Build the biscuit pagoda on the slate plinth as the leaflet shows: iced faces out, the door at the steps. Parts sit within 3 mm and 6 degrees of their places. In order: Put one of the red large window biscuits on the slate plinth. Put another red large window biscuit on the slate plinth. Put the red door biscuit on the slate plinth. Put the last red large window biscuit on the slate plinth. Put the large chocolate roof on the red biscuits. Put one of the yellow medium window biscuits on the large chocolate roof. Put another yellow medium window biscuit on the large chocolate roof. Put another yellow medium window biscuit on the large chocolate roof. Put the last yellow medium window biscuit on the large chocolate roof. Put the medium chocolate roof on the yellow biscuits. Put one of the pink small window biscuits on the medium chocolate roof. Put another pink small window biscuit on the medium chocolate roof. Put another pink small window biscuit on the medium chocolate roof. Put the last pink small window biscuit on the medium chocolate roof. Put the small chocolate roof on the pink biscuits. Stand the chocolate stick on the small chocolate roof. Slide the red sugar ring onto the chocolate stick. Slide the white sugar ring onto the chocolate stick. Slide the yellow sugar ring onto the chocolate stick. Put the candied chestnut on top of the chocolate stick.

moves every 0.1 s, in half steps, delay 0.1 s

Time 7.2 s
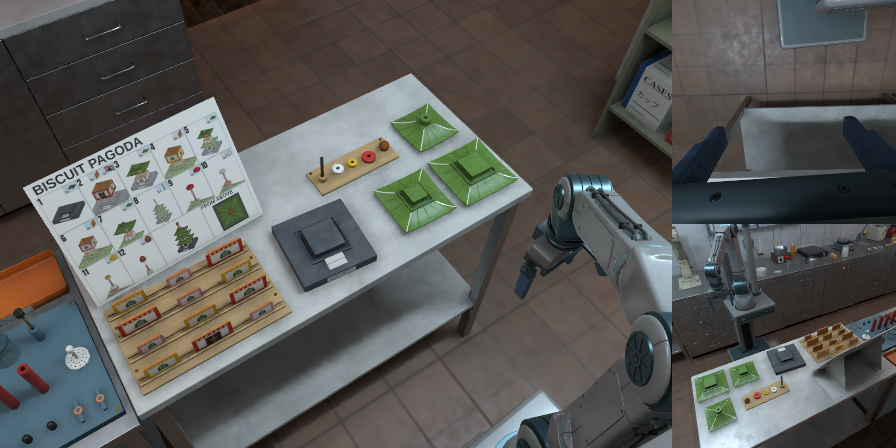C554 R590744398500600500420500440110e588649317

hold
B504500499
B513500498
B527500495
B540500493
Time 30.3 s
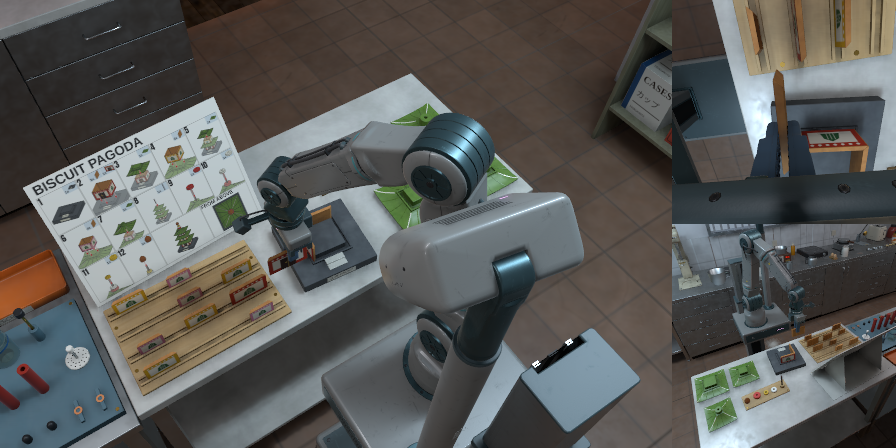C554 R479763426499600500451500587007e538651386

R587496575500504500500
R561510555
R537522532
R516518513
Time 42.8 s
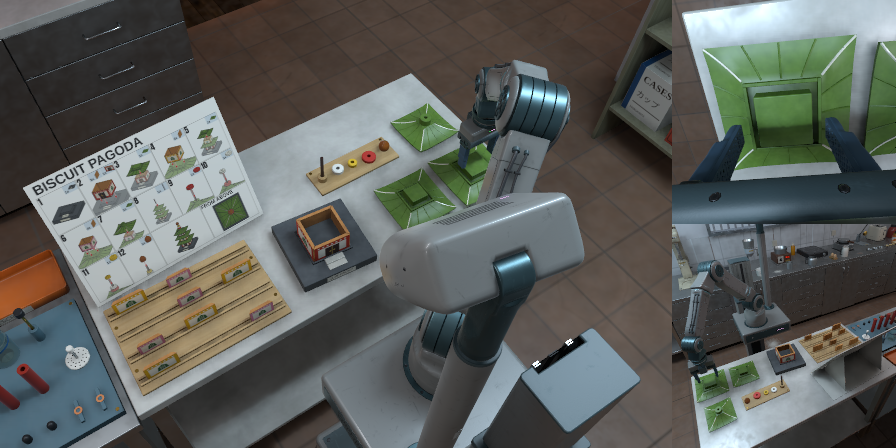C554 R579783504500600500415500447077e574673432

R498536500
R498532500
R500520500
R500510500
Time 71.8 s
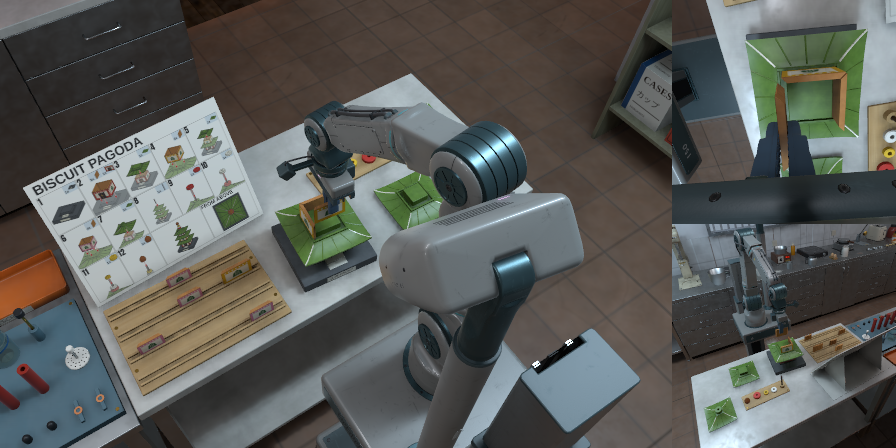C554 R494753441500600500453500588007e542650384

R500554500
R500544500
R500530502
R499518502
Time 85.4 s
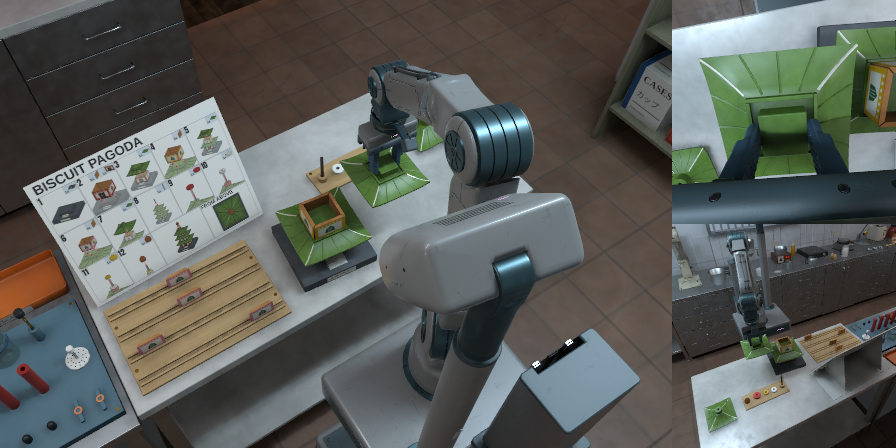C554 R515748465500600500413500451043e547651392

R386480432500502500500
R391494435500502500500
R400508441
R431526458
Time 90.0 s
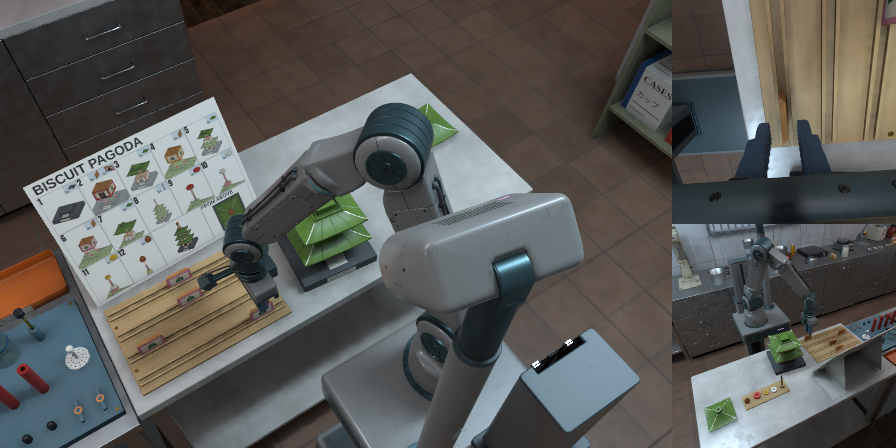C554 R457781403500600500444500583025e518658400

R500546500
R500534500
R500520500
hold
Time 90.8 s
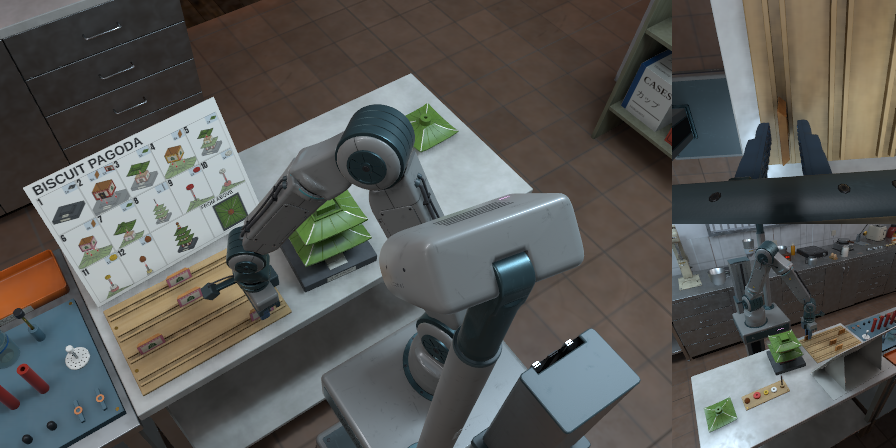C554 R457790403500600500444500583024e512662402

hold
hold
hold
hold
R500474500
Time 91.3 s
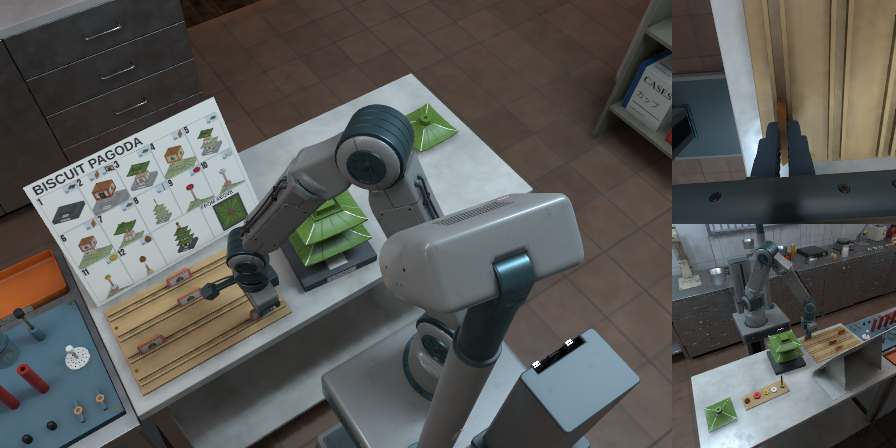C554 R457790403500600500444500583007e512662402

R502444501500502500500
R505406503500504500500e565464471
R508384508500504500500
R523370527500506500500
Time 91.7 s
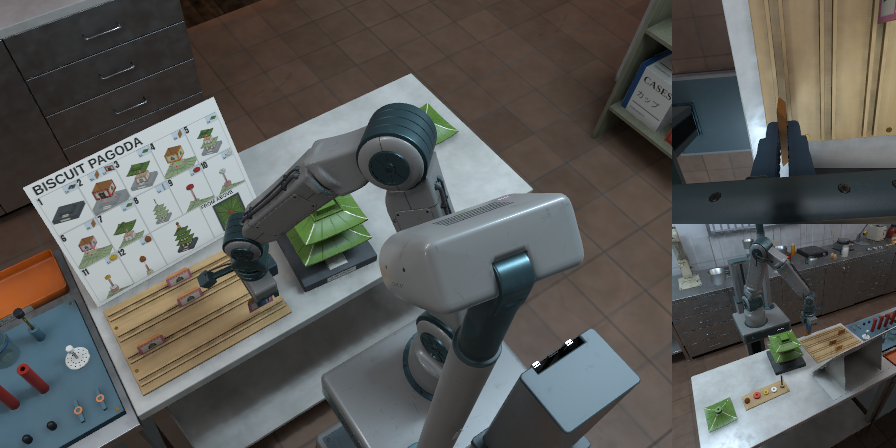C554 R458774404500600500446500584007e523656396

R540372544500506500500
R560386565500506498500
R573406583498504499500
R585428598498506499500
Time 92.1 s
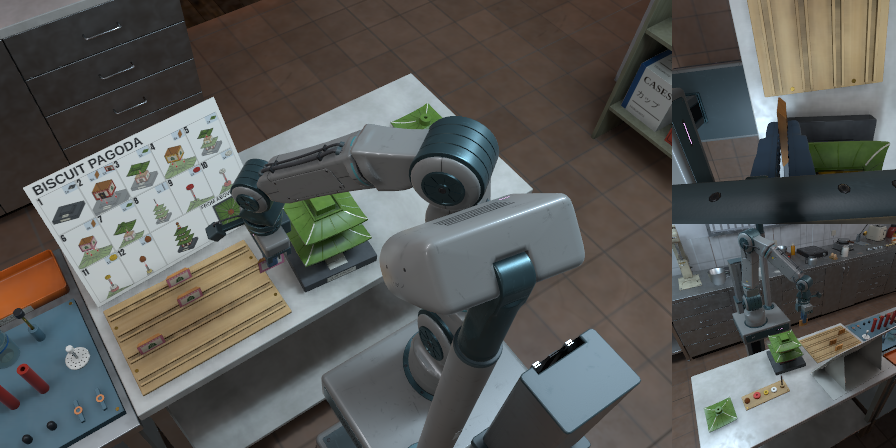C554 R468750416499600500449500586007e539650383

R593446604500506500500
R592464603500506500500
R583480592500504498500
R561500571
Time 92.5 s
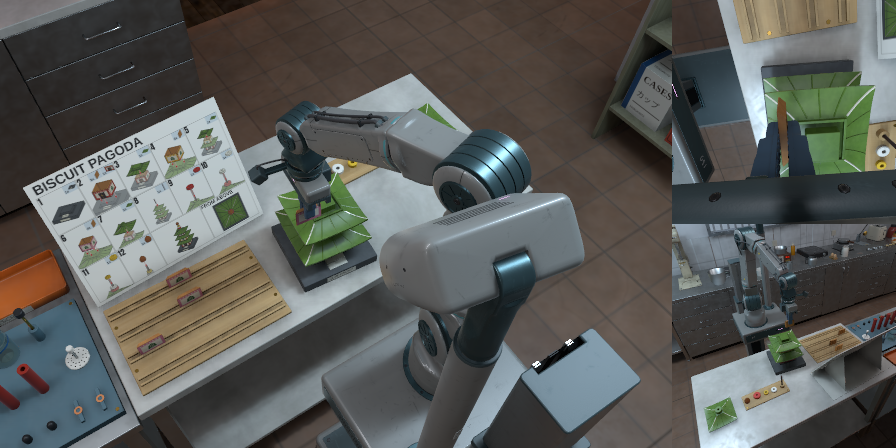C554 R484742434499600499452500588007e544649378

R538516544501502498500
R518516520
hold
hold
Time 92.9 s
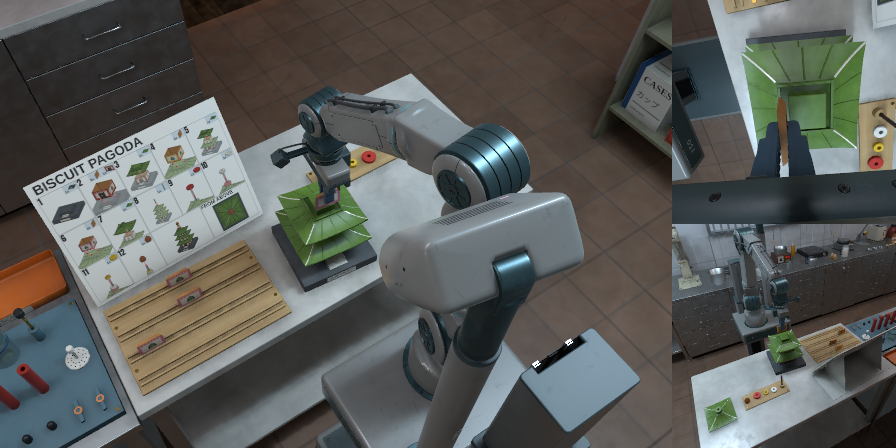C554 R491744443500600500453500588007e544649381

hold
R500512500
R500524500
R500528500
R500522502
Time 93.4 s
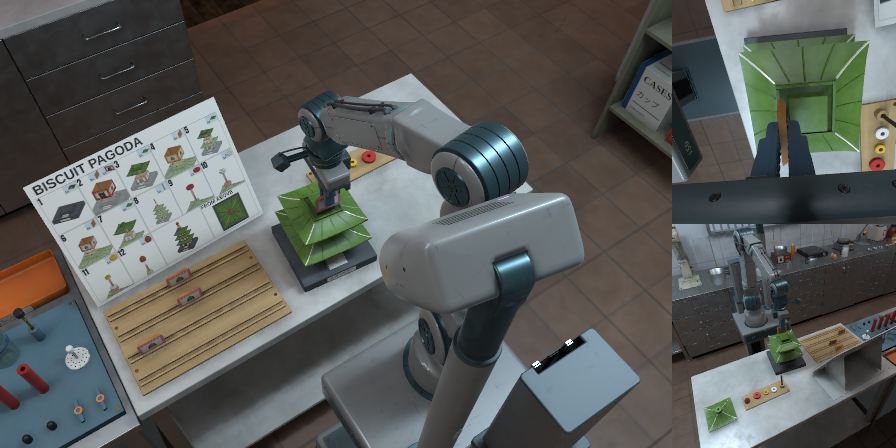C554 R491748443500600500453500588007e543650383

R500516502
R499512502
R499512502
R500510500
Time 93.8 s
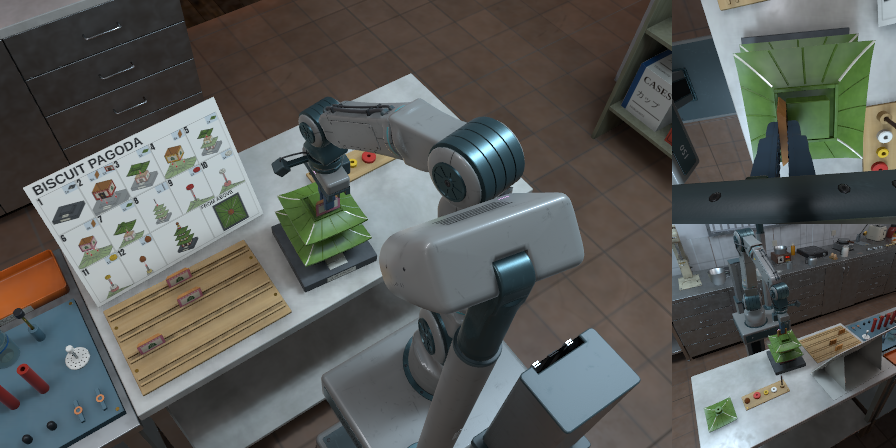C554 R491751443500600500453500588007e543650385

R500510500
R500508500
R500506500
R500504500
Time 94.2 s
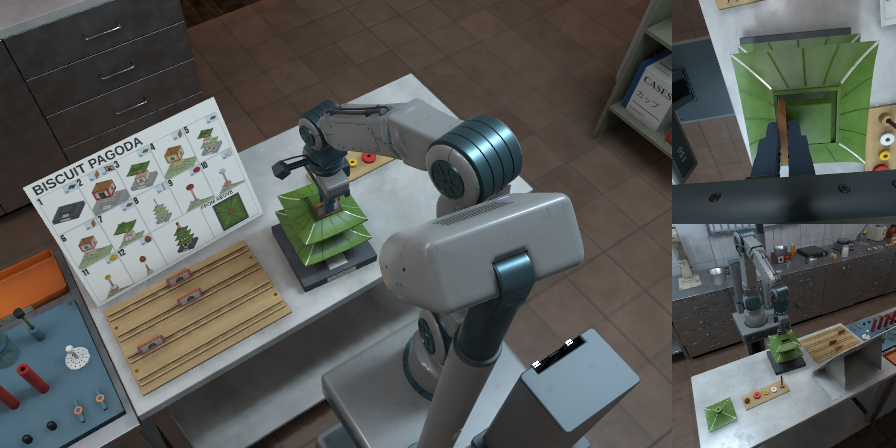C554 R491752443500600500453500588007e542650386

hold
hold
R500500500500500500517
hold
hold
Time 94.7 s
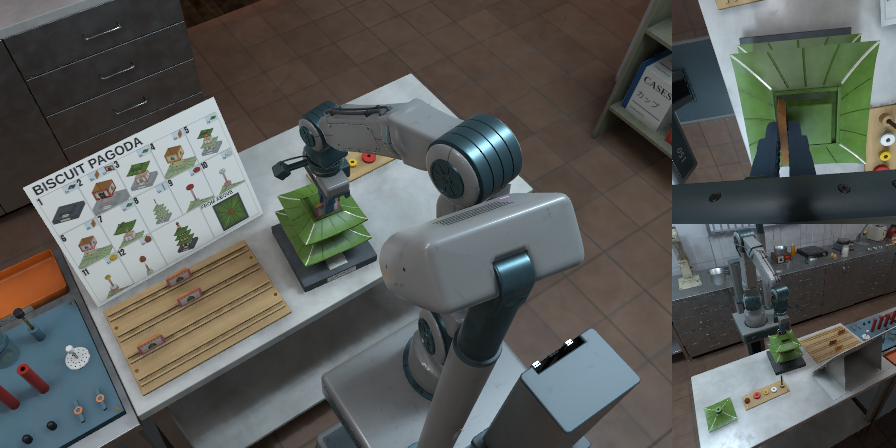C554 R491753443500600500453500588024e542650386

hold
R500496500
R500476500
R498454499
R482450486
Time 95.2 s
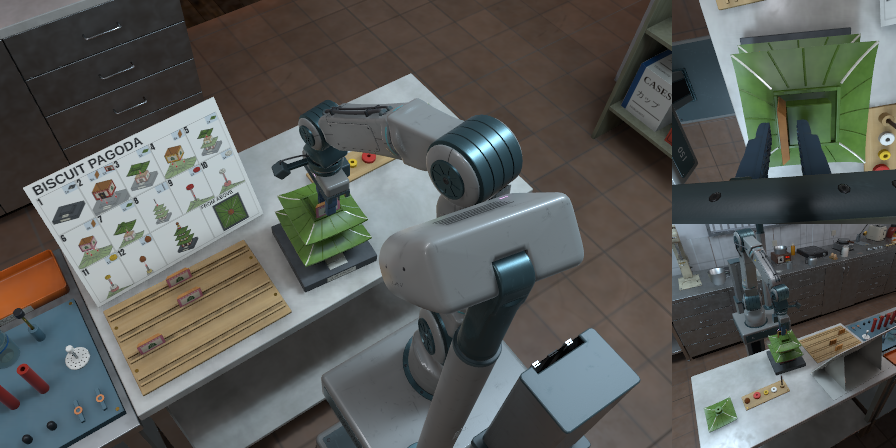C554 R491750443500600500453500588024e543650383

R460466473500498500500
R429494454
R404520438500496500500
R389538427
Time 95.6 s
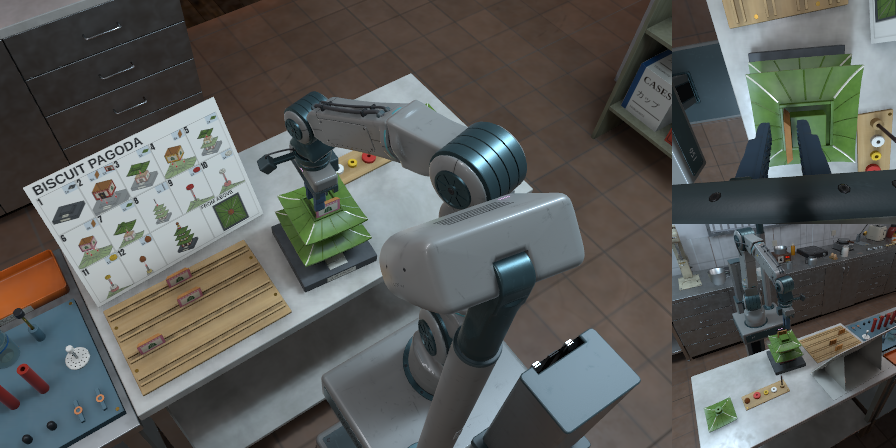C554 R481745436500600500452500588024e541650384

R384546424500496500500
R384550424498496500500
R386552424499496502500e428528557
R386552424500496502500
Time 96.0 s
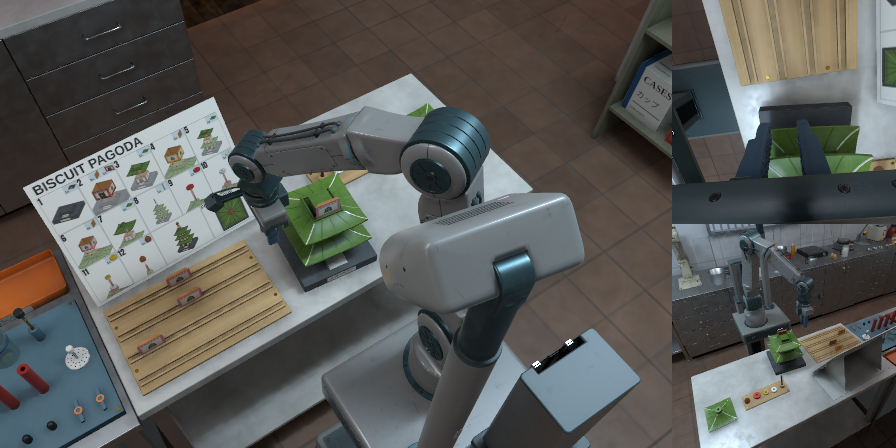C554 R457754420501600500450501587024e528654395

R386550424500496502500
R384550424
R386552426500496502500
R386552426
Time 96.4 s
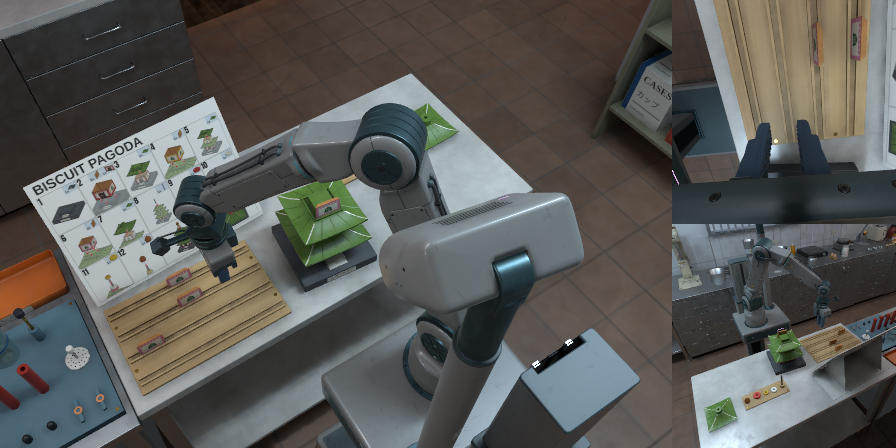C554 R437763407500600500448500586024e514661401

R386552426500496502500e395568500
R389550429
R399550437498496500500
R426544451
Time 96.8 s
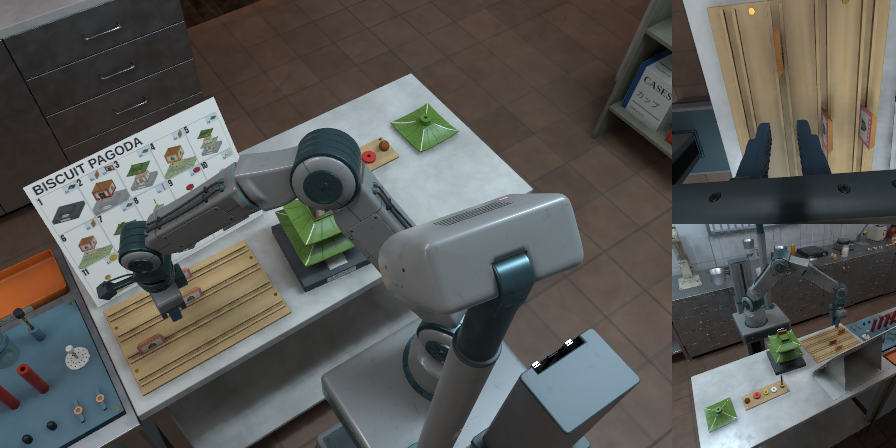C554 R412775389500600500446500584024e487678400

R453536471500498502500
R479518489
hold
R499500502
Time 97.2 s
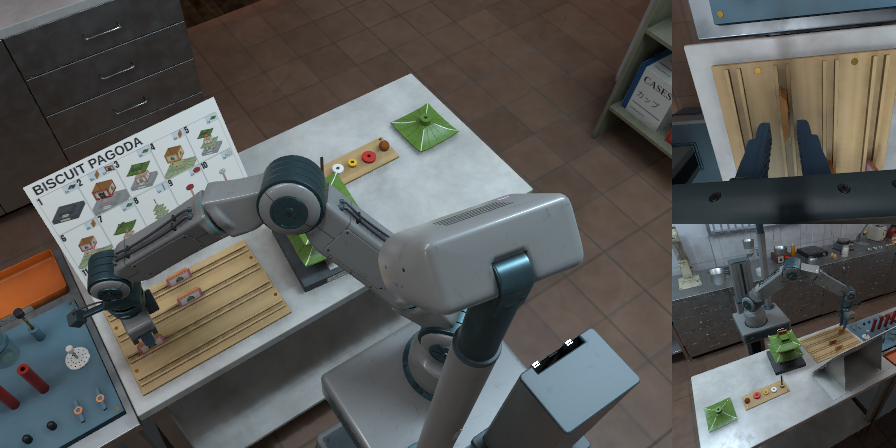C554 R403781383500600499445501583024e481683397

R500500502
hold
hold
R500520500
R500540500
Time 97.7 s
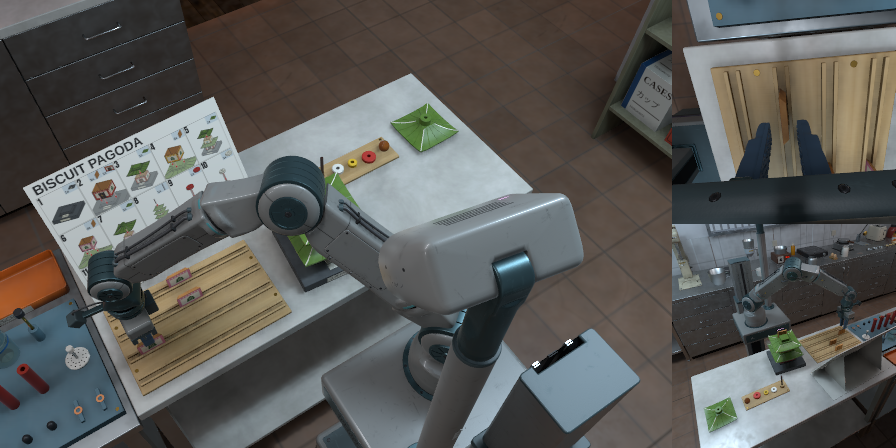C554 R403781384500600499445500583024e481683397

R500546500
R500536502
R500520500
R500508500
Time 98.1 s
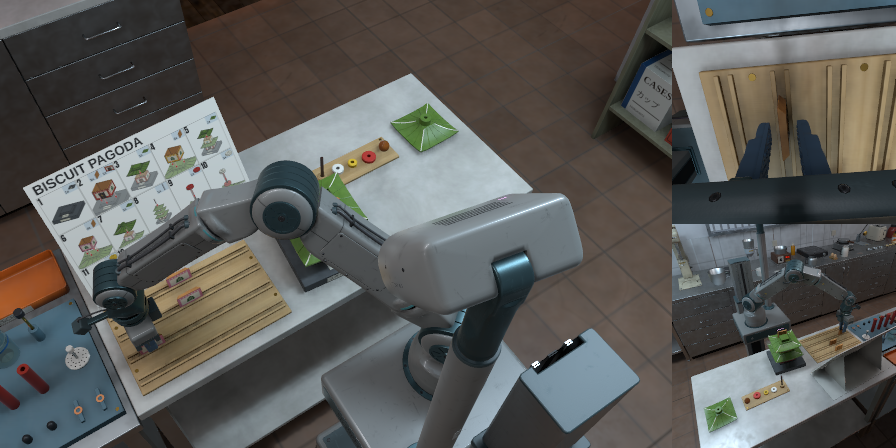C554 R403790384500600499445500583024e478687398

hold
R502500500500500500484
hold
R500500500
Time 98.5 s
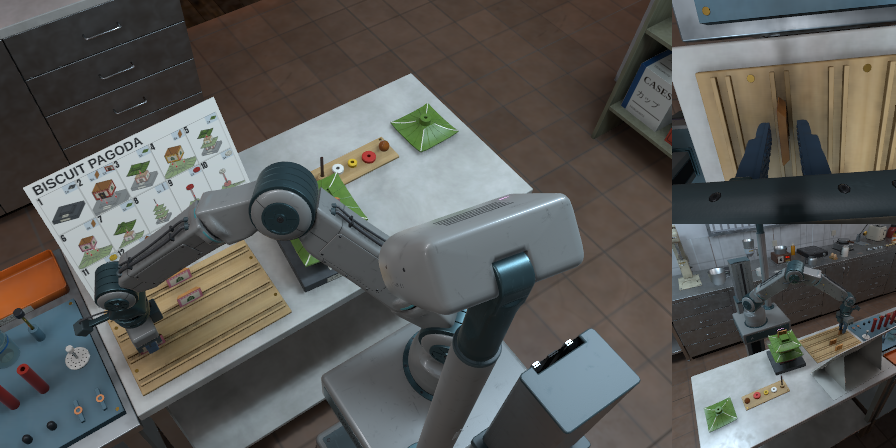C554 R403790384500600499445500583007e478687398

hold
hold
hold
R502476500500496500500
R502448501500488500500e519480510
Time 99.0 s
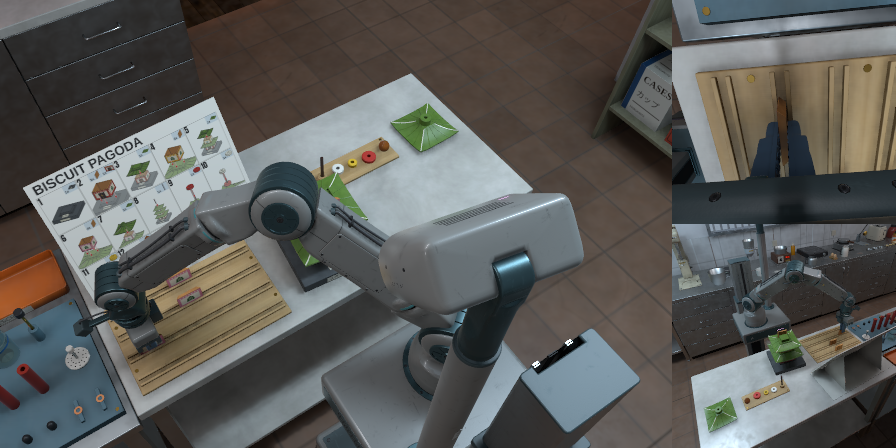C554 R403790384500600499445500583007e478687398

R511414510500464500500
R524396521500438500500
R544392536500416498500
R563400552500406498500
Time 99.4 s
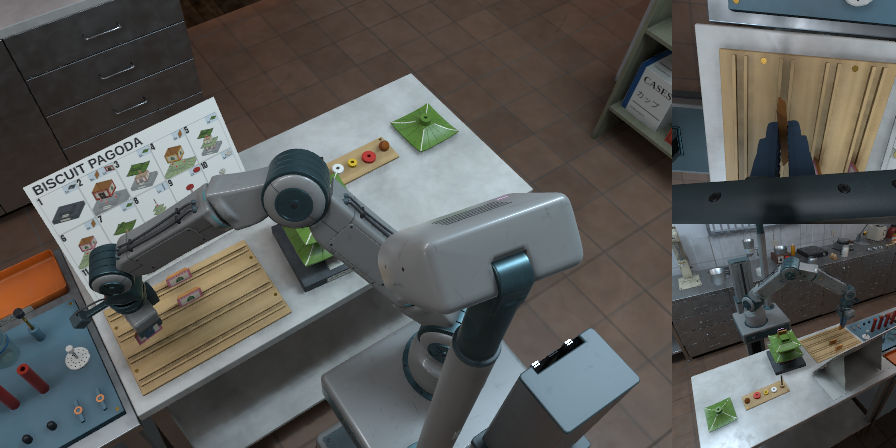C554 R406772386499600499422500562007e488677402

R577418569500404498500e588450548
R590436576500404498500e595454548
R597454583501402498500e598460543
R600464584501402498500e600464537
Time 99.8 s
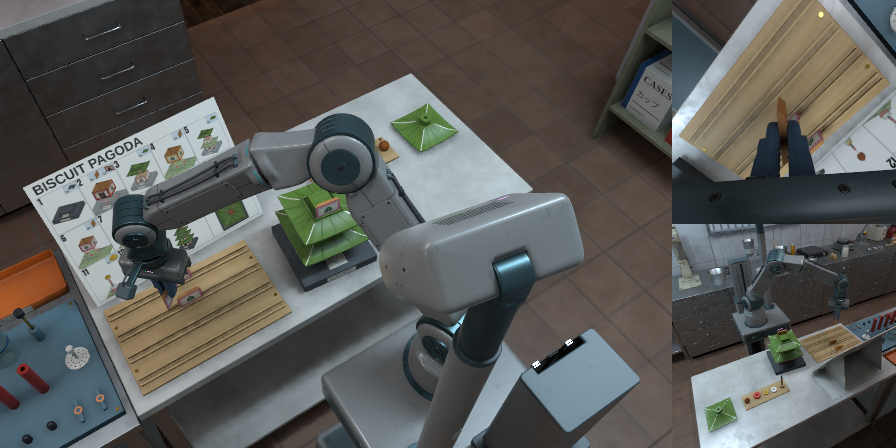C554 R422756400500600500400500499007e508667411

R602470585500404498500e601470532
R603474587500404498500e601474526
R603474587500402498500e600480522
R602474585500402498500e598486521
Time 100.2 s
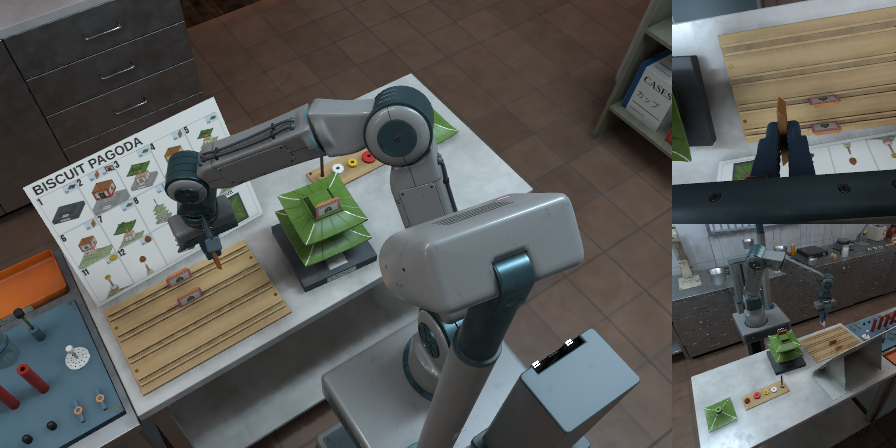C554 R442750418499600501424500436007e529662416

R603474587500402498500e598492521
R603474587500402498500e599500524
R601474588500404498500e599512533
R600476586500404498500e601524540
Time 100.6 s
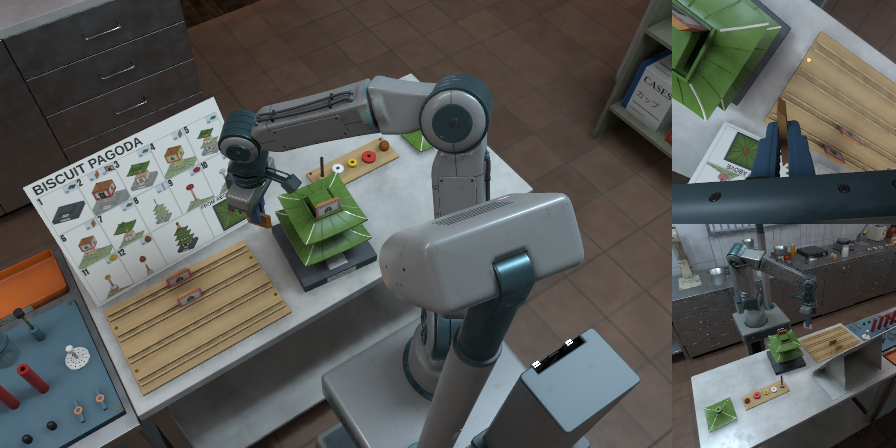C554 R463744435499600501483500402007e550661420

R597482583500410498500e598534545
R589490574500422498500e589540543
R566506556500448498500
R539520533500474498500
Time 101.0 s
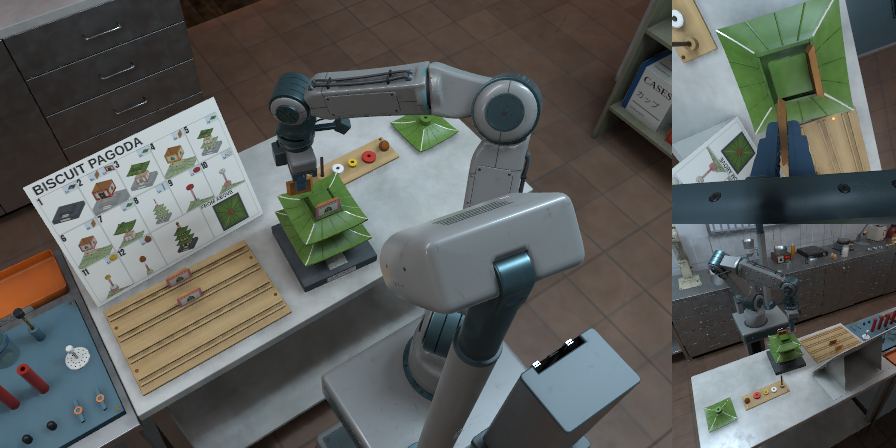C554 R480741450499600500536501407007e565667427

R516518514500490498500
hold
hold
hold
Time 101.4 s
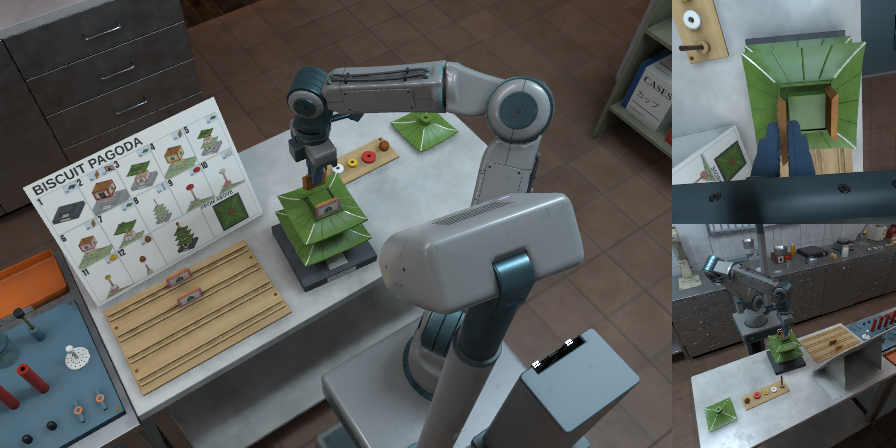C554 R485744455499600500547500412007e569670430

R500512500
R500522500
R500526500
R500522500
R501518498
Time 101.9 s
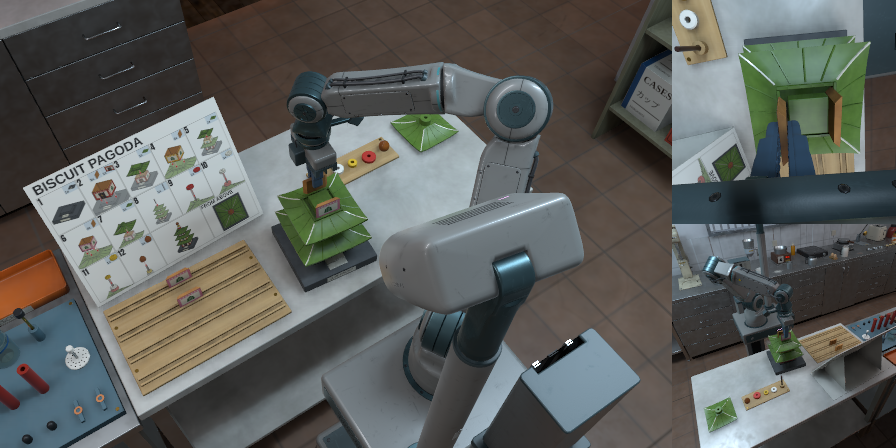C554 R485747455500600500547500412007e569670431

R501514498
R502510500
R500510500
R500510500
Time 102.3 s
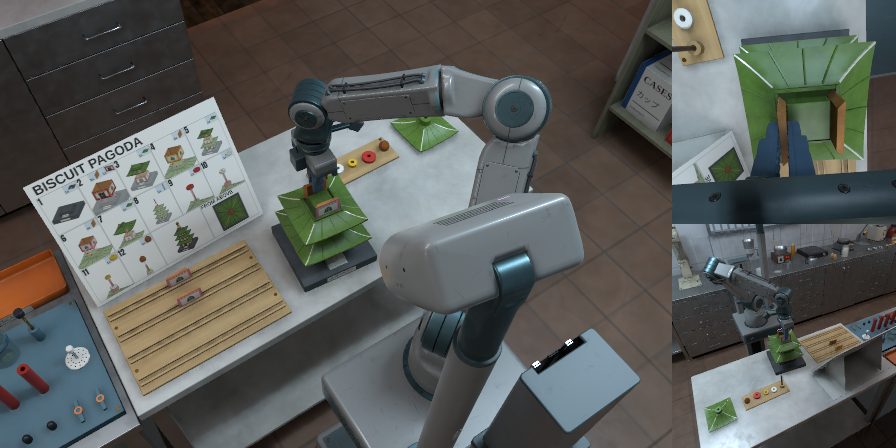C554 R485750454500600500547500412007e568671431

R500508500
R500506500
hold
R500502500
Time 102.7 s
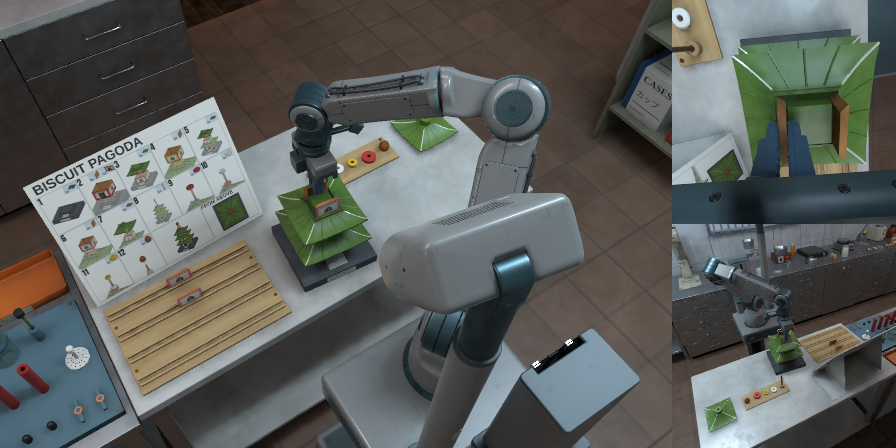C554 R485752454500600500547500412007e568671432

hold
hold
R500500500500500500517
hold
hold
